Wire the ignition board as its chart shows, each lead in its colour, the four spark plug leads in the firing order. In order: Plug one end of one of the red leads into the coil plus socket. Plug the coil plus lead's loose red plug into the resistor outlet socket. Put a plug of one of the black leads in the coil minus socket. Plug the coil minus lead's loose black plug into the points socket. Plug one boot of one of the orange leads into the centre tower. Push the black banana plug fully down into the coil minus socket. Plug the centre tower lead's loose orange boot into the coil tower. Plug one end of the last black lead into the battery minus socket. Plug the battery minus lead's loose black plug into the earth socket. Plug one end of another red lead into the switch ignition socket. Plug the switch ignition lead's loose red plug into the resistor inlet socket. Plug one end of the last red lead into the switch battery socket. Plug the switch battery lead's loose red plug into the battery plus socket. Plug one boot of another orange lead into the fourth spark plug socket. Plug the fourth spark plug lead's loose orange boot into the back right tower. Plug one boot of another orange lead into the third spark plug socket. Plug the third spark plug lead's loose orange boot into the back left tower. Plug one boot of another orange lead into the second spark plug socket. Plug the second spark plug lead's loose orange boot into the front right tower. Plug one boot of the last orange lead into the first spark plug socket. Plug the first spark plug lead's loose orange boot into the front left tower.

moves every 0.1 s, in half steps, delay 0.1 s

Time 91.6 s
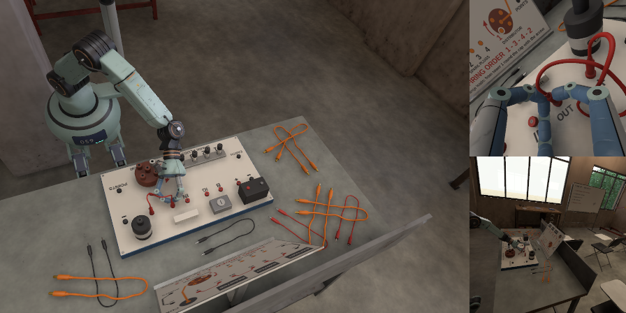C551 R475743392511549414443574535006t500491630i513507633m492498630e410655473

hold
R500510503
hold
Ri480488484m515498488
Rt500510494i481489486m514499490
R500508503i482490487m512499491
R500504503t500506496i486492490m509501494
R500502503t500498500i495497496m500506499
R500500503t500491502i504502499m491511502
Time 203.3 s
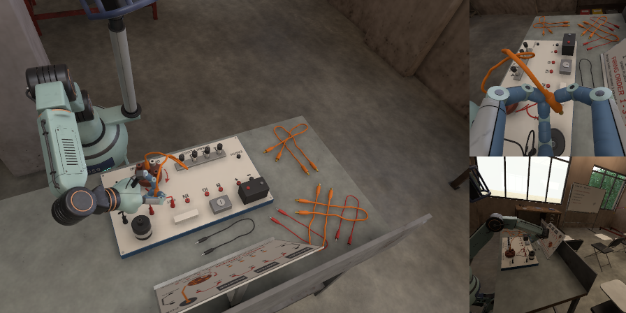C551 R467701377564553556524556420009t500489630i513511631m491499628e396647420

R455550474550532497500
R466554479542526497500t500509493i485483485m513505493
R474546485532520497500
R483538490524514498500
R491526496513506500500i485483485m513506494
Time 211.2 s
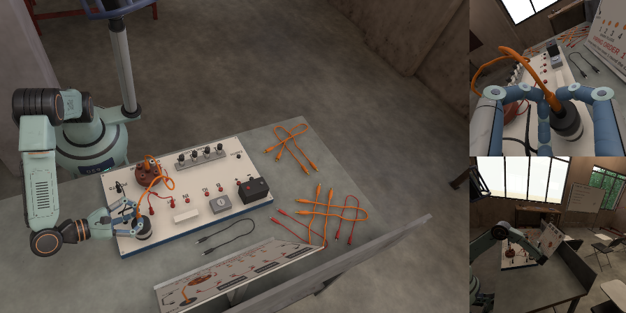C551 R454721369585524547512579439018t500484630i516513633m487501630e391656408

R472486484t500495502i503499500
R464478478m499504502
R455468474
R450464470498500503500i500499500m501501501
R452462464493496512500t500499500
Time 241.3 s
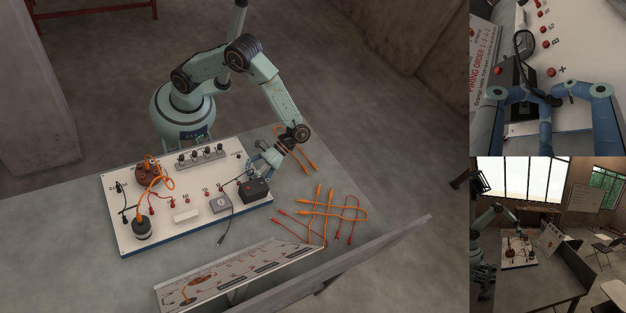C551 R544747423435558451515573567011t500487629i518503630m490501629e527656489

Rt500493503i501506502m489511503
Rt500493503i499503502m489512504
R503504500m489512504
R506502502t500493502i499501501m488513505
R514494505i500501500m489514505
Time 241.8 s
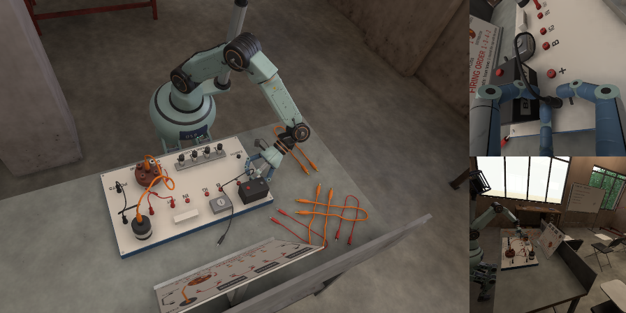C551 R544746423436558451515573567026t500478632i520510632m483506629e526655489

R520488513t500496501i501501500m489514505
R519486514t500502500m491513505
R516488512t500504499m494509503
R510492507m503498500
Rm507492498
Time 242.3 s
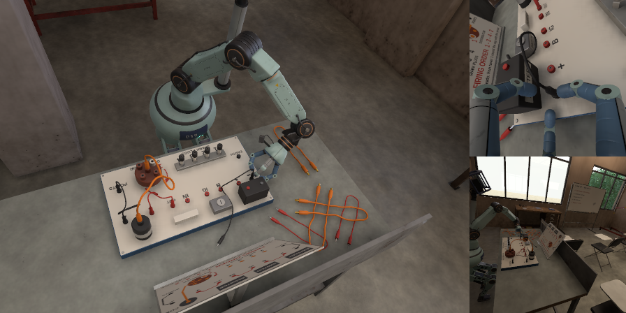C551 R548742426436559451515573567040t500475633i520512633m472522635e527655491

Rm507491498
Rm505494498
R500498500
R503492502
R506482505
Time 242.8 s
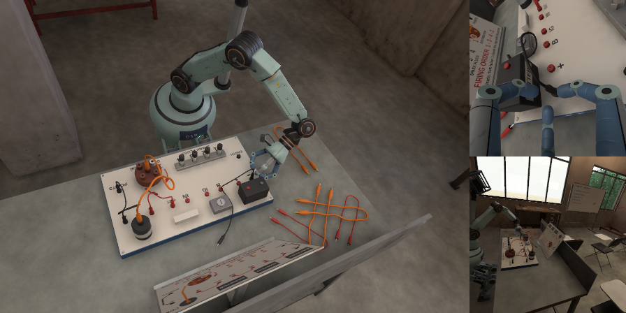C551 R548742427435558451515573567032t500477633i520512633m479512633e527655491

R511466506500502497500
R511450506499506492500
R507438500498514483500
R502430491496524475500t500499500i499500500
R490436473494534468500t500502498i495497497m505497497
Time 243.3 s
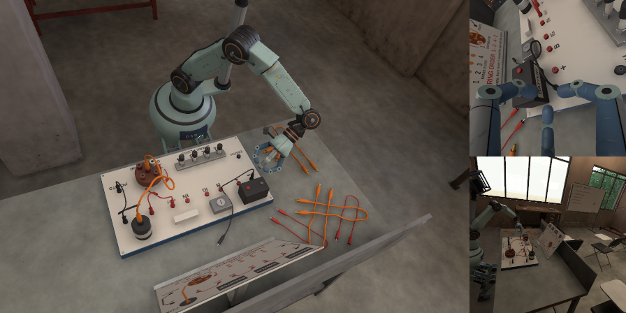C551 R551731428437562453523572565031t500477633i520512633m480512633e524650494

R476448452492542464500t500499500i499500500m501499500
R463468432493548462500t500504498i494496497m506496497
R457482418495552464500t500500501i502501501m498501501
R451492408494554465500
R448498403491554466500m497502502
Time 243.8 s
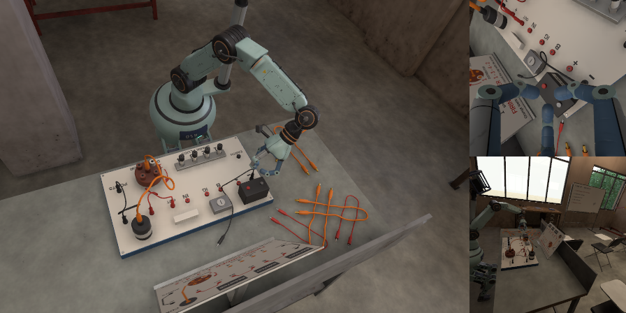C551 R544720414446580474569560542023t500479631i516509631m484509631e516650488

R443500400489554464500
R441500398488552463500
R442500397488550463500
R443504400488548463500
R447520410491544466500
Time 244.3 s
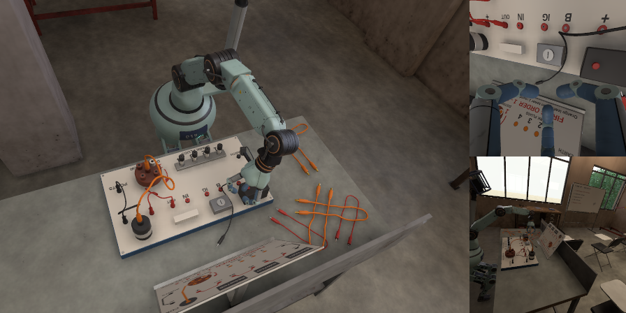C551 R529720387467594489595532494029t500477633i519511632m481511633e509660470

R456538425495540466500
R468562443501536468500
R476580459507534470500
R485582474511528476500
R491578486512520481500
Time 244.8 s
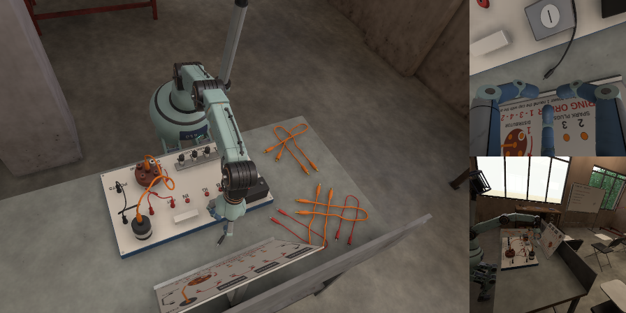C551 R520733368494600496590503457029t500477633i519511632m481511633e500678454

R496558492508514486500
R496536495506510489500
R498516499
hold
R500500500
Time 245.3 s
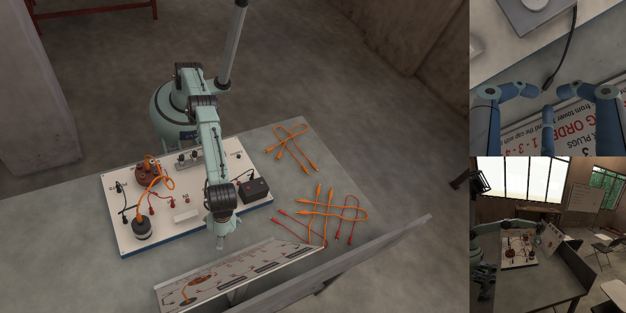C551 R518746366506600504584496446029t500477633i519511632m481511633e496687449

hold
R500504500
R503514502501500496500
R508528503503500490500
R509540502504498488500
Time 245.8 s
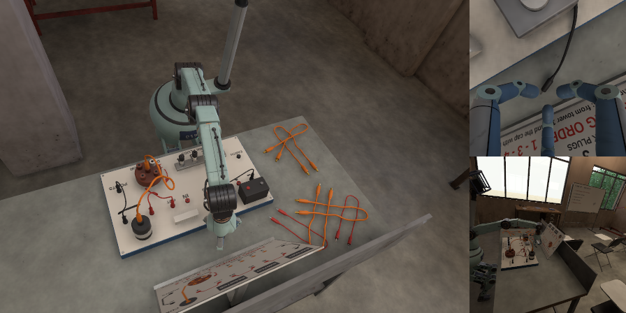C551 R519748366508600504584496446029t500477633i519511632m481511633e496686449

R509546502504498488500
R509536502502500491500
R504518501501500496500
R502506501
hold
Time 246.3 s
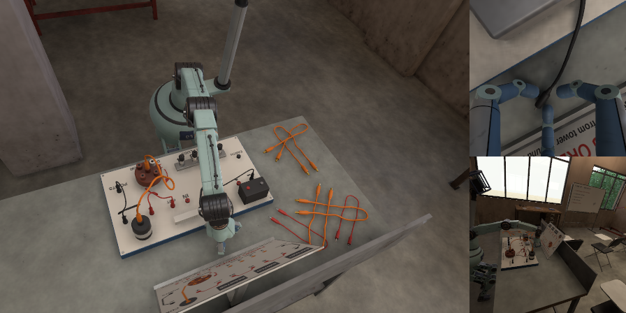C551 R521757367516598506584490446029t500477633i519511632m481511633e495689448

hold
R500502500t500501500i499500500
R500504500t500503499i497499499m503498498
Rt500506500i496498500m504498500
Rm504498500
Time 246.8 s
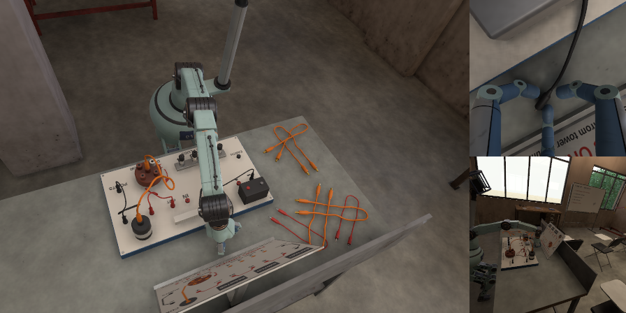C551 R521758367516598507584490446026t500479632i518511632m482511632e494689448

Ri497498501m503498501
Rt500500499i498499499m502499499
Rt500503498i495497497m505497497
Rt500504497i494496496m506496496
Rt500504498
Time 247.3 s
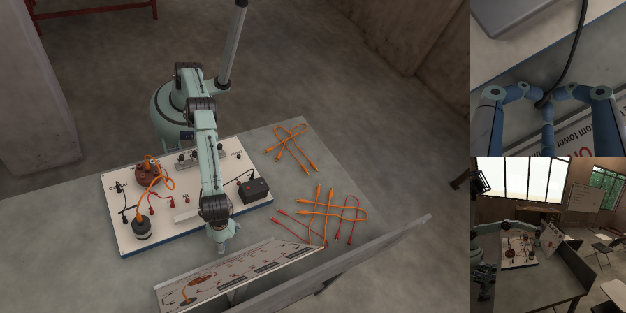C551 R521758367516598507584490446015t500484631i513508631m487508631e494689448

Ri497498499
R500502500t500504499
Rm502497499
R500500500
Rt500504498i498497499m503496498
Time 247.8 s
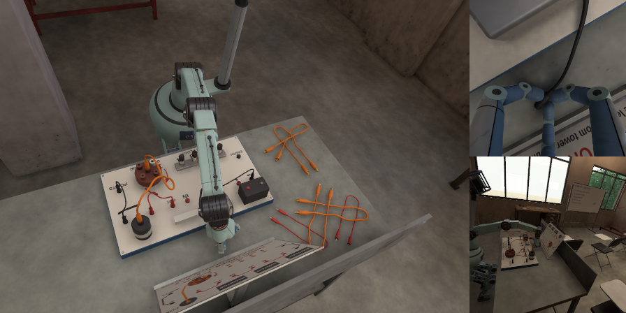C551 R521758367516598507584490446011t500485631i510507630m489508631e494689448

hold
hold
R500498500
R500494500
R500488500
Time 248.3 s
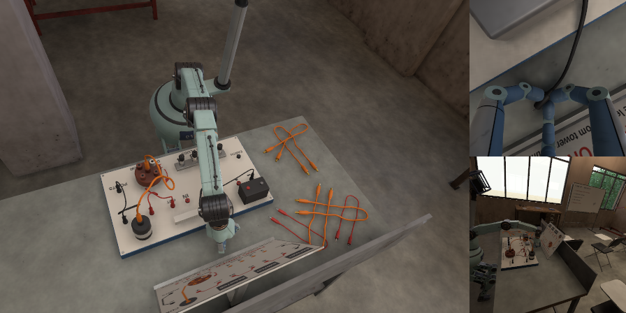C551 R521758367516598507584490446011t500485631i510507630m490508631e494689448

R500484500m502495498
R500478500
R500476500
R500476500
R500478500
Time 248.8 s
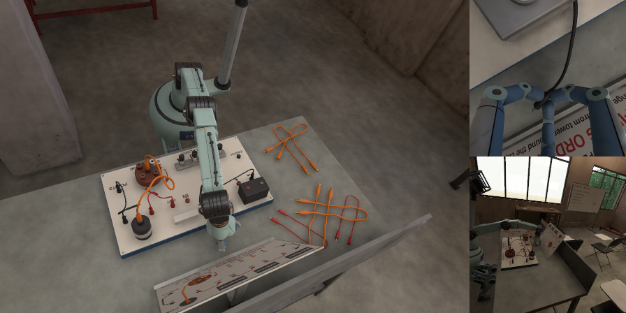C551 R521752367516598507584490446010t500485631i510507631m489507631e494688448

R500484500
R500488500
hold
hold
hold
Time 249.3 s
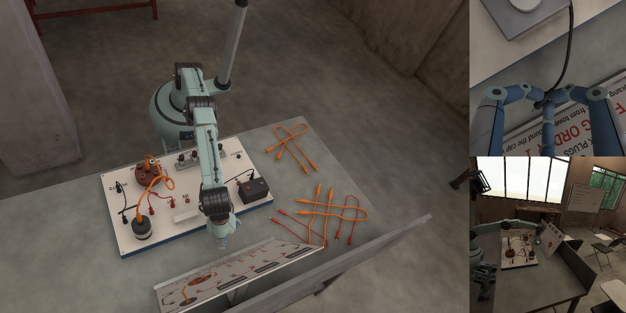C551 R521749367516598507584490446010t500485631i510507631m489507631e494688448

R505504504498494506500
R511506508494486511500
R516514512492482514500t500505498i499496499
R516522512491480516500
R513528510492480514500
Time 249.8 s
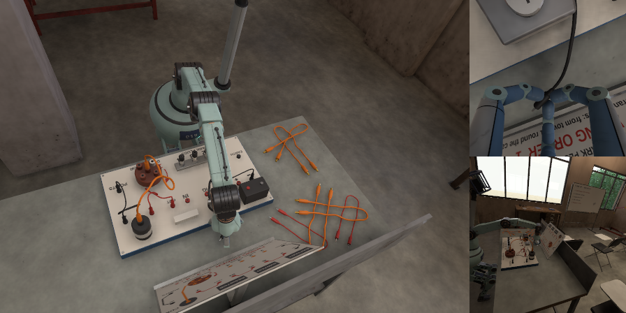C551 R523752369508600503590495456010t500485632i510507631m489507631e497684450

R510530507495486514500
R505524504497492508500
R502518501t500503498i500497499m501496498
R500510500t500501499i500499499m500499499
R500506500t500499500i501501500m499501500
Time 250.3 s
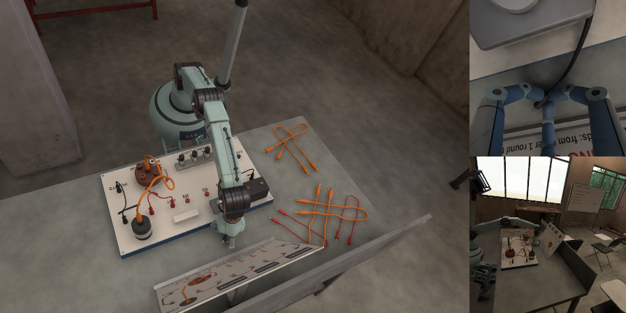C551 R525758370500600500594500465011t500485632i510507631m489507632e501682452

Rt500497500i503502500m497502500
Rt500497500i503502500
Ri503501500m497501500
Ri503501500m498501500
Ri503501501m498500500
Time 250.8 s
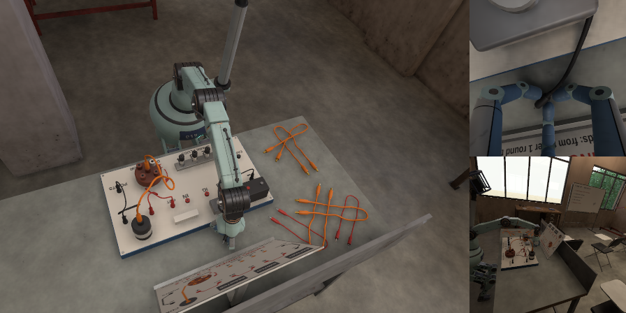C551 R525758370500600500593500465018t500482632i513509631m486509632e501682452

Rt500496501i505502502m495502501
R500494500
R500488500t500496501i504502501m496502501
R502476504500504500500t500498500
R503468510500508500500
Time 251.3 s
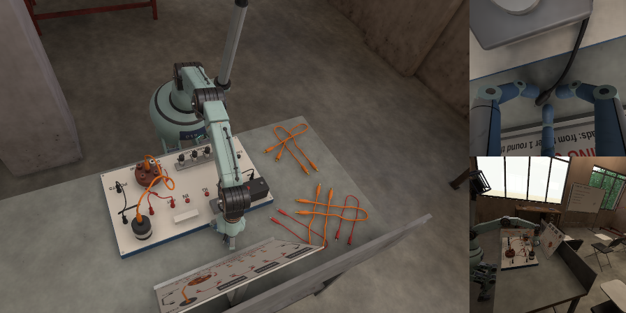C551 R525756370500600500593500464028t500477633i519511633m481511633e501681452

R504462515500510500500
R502462517500512500500
R504470515500512500500
R503480512500510500500
hold
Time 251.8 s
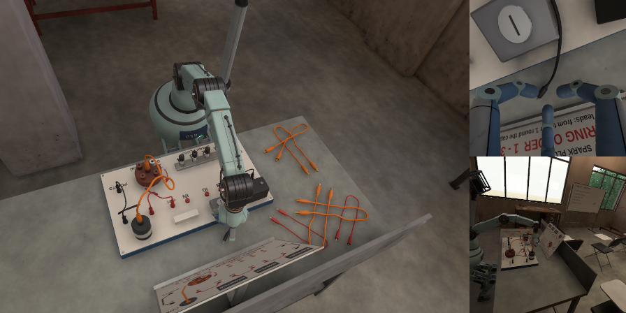C551 R526747374500600500589500455030t500477633i519511633m480512633e501674456

R500498503
hold
R500500500
R498502499
R498514493499498502500
R498528486496494502500
R496542482495490504500
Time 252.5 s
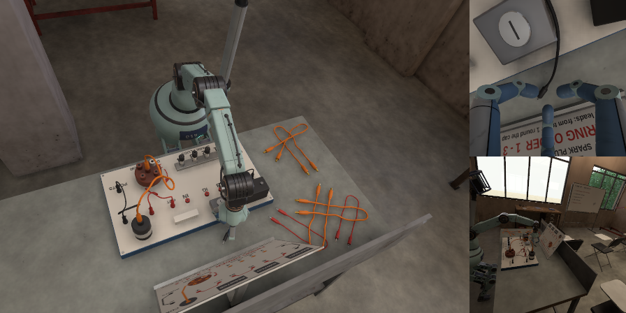C551 R525748374500600499589500454030t500477633i519511633m480512633e501674457

R494544481492490504500
R497534488
R499520494497496500500
R500508500500498500500
hold
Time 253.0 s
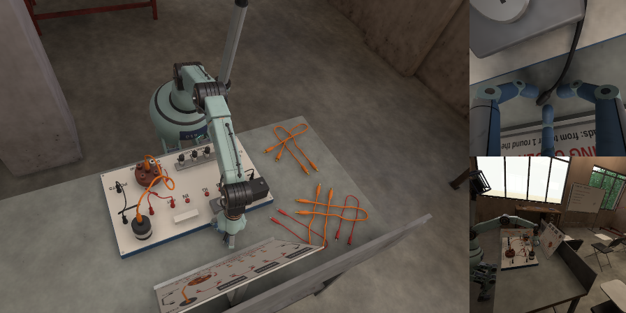C551 R525757370498600495592500460030t500477633i520511633m480512633e501677455

R500500500
hold
Rt500501500i499499500m501499500
Rt500503499i497498498m503498498
R500502500t500506500i496497500m504497500
Ri496498500m504498500
R500502500i497498501m503498501
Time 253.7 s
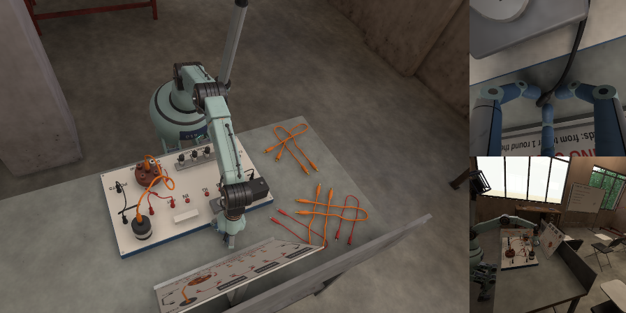C551 R525758370498600495592500460022t500481632i517509632m483510632e502678455

Rt500500499i498499499m502499499
Rt500503498i495497497m505497497
Rt500500499i499499499m502499499
Rt500502499i497498498m503498498
Rt500503499i496498498m504497498
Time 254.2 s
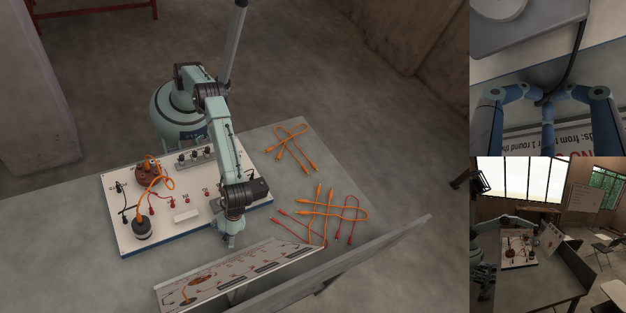C551 R525758370498600495592500460015t500483631i513507631m487508631e501678454

hold
Rt500504499i496498499m504497498
hold
Rt500504498i497497498m503497498
Rt500505498i497497498m503496498
